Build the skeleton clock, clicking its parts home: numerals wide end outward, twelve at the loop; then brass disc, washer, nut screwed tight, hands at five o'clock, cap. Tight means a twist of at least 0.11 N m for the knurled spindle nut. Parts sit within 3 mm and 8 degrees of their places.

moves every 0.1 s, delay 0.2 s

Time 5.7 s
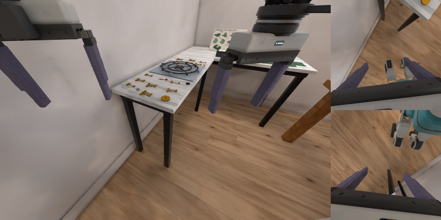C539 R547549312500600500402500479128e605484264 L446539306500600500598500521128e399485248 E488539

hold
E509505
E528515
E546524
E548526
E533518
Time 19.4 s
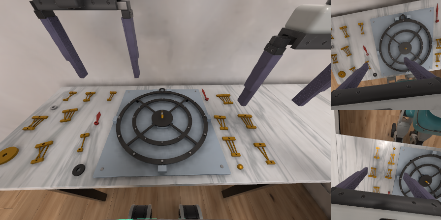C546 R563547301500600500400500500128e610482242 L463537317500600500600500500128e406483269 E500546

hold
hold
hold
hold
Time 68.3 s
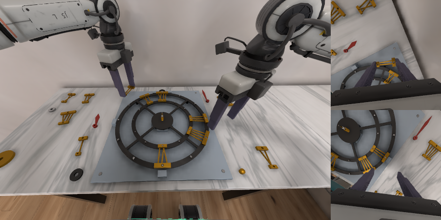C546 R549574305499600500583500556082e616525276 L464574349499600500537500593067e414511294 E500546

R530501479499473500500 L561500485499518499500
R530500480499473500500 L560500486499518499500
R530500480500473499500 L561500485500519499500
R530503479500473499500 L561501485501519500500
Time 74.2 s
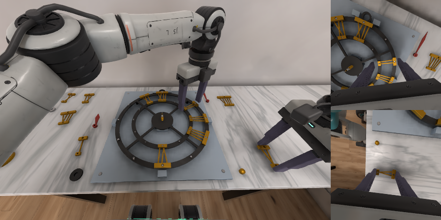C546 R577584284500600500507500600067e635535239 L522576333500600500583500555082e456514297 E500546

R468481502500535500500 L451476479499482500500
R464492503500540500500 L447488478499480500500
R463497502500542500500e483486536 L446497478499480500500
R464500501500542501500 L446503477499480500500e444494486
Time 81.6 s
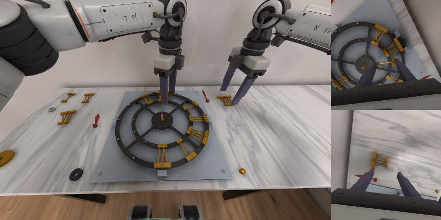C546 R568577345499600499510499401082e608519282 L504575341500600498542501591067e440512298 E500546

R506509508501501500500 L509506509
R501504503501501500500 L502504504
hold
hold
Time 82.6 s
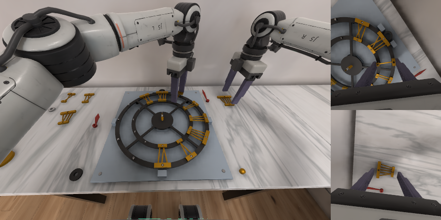C546 R573583351500600500505500400082e607523284 L512578347500600500548500588067e455517298 E500546

R500513501 L500507500
R500510500 L500507500
R500506500 L500507500
L500504500
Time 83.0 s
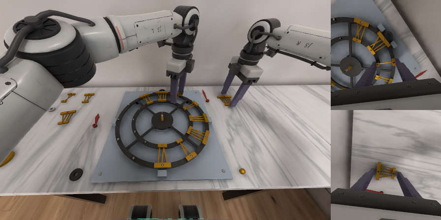C546 R573588351500600500506500400082e607525284 L512580347500600500548500588067e455518299 E500546

hold
hold
R500500500500500500475 L500509500
L500515500
R500501501 L500520500
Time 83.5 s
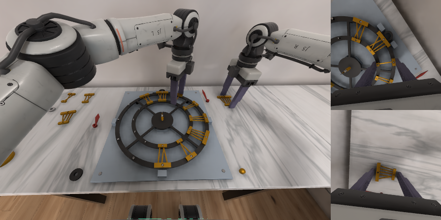C546 R573589351500600500505500400082e607525285 L512581347500600500548500588067e455519299 E500546

L499522500
L499522500
L499521500
hold
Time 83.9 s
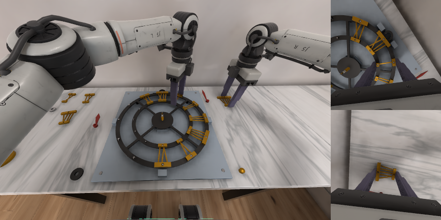C546 R573589352500600500505500400067e607525285 L512582348501600502548498588068e454519300 E500546

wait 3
L499514500
L499508500
L499503500
L499499500
L499498500
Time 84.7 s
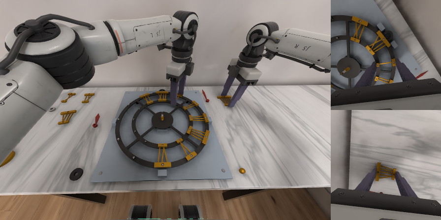C546 R573588351500600500505500400067e607525285 L512582347501600501548498588067e454519299 E500546

hold
R500502500
hold
L500500500500500500500
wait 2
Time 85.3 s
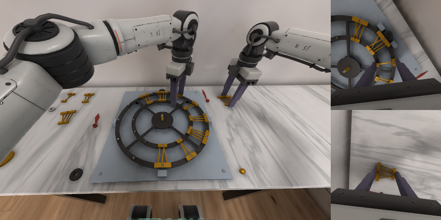C546 R573588351500600500505500400067e607525284 L512582347501600501548499588067e453519299 E500546

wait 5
L500500500500500500510
hold
hold
hold
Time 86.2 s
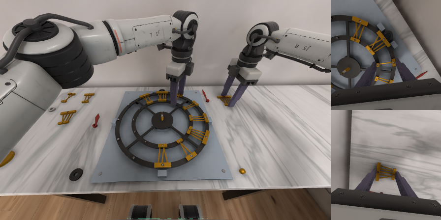C546 R573589351500600500505500400067e607525284 L512582347501600502548498588067e453519299 E500546

hold
R500499499 L499495500499500501500
R499494499499499500500 L496487500498500501505
R492478497500495500500 L485482501499499500500
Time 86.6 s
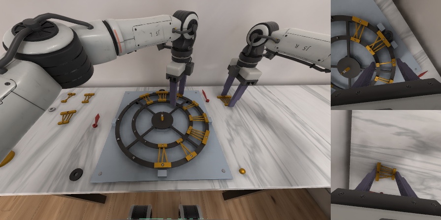C546 R573589351500600500505500400067e607525284 L512582347501600501548499588077e453519299 E500546

R482460492500490500500 L471480502500497500500
R470452486500484500500 L456484503500495500500
R460455480500478500500 L447494504500495500500
R455468477500475499500 L442500505500495500500
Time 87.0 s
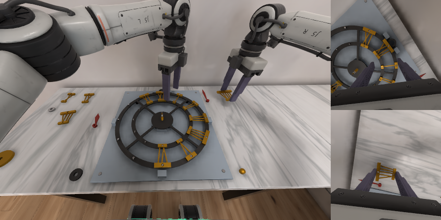C546 R565574348500600500520500402067e605519285 L500573348500600500544500590082e443514299 E500546

R453483476499474500500 L441500504499495500500
R452494477499474501500 L441500504499494500500
R452499477499474501500 L441501505500494500500
R452501476500474500500 L440500505500495501500
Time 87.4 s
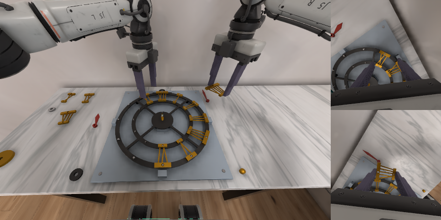C546 R545564337500600500557500418067e598514288 L474573350501600500537500593082e421514297 E500546

R452501476500473500500 L441500504499495501500e466499486
R453500477500473501500 L442500504499494500500
R453500477499474501500e472494510 L441500505500494500500
R452500477499474500500 L440500504500494501500
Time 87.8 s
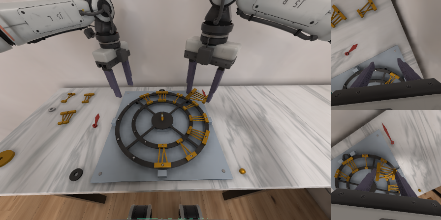C546 R524564327500600500585500448067e588513292 L448573352501600500529500596082e404514291 E500546

R452500476500474500500 L441500504500495501500
R452500476500474501500 L441501505500495501500
R452500477500474501500 L441502505500494500500
R452502477500474501500 L441504504500494500500
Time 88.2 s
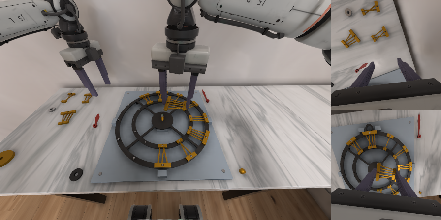C546 R502564316501600500599499486067e573511297 L421574354500600500521500598082e393517285 E500546

R453506477500474501500 L441508504500495501500
R453512477500474500500 L442511505500495501500
R453519478500474500500 L442513505500494501500
R460524480500478501500 L450514504500495501500
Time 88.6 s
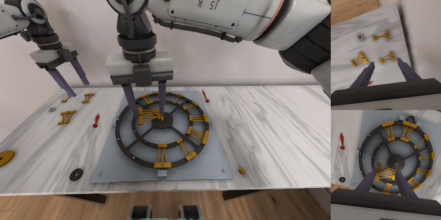C546 R481567306501600500596499526067e554512298 L395577356501600500512500599082e388520282 E500546

R470524485500483501500 L462513503500497501500
R482518491500489501500 L478509503501498501500
R492511496 L491505502
R498505499
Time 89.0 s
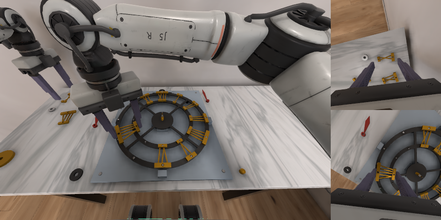C546 R468576299501600500586500551067e543516298 L378582357501600500507500600082e389523283 E500546

L500500500
hold
hold
L500500501
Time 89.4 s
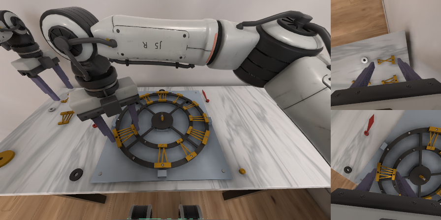C546 R466578299500600500585500552067e541518298 L377583357500600500506500600082e389524283 E500546

L500503501
R501502500 L501508501
R500505500 L501512500
R500507500 L500513500
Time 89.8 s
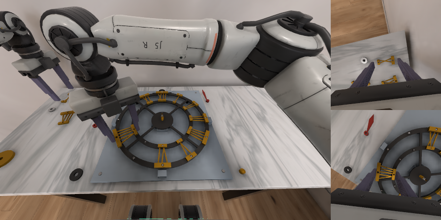C546 R467579299500600500586500552067e542518298 L377584358500600500506500600082e389525283 E500546

R500507500 L499511500
R500506500 L500507500
R500503500 L500503500
hold
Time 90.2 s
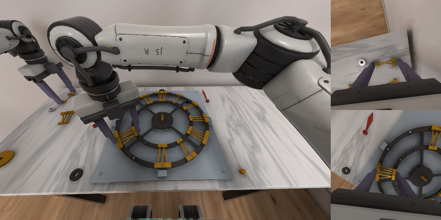C546 R467581299500600500586500552067e542519298 L377589358500600500506500600082e388526283 E500546

L500501500
hold
R500503500 L500500500499500500475
R500508500
R500513500 L500501500500500500500
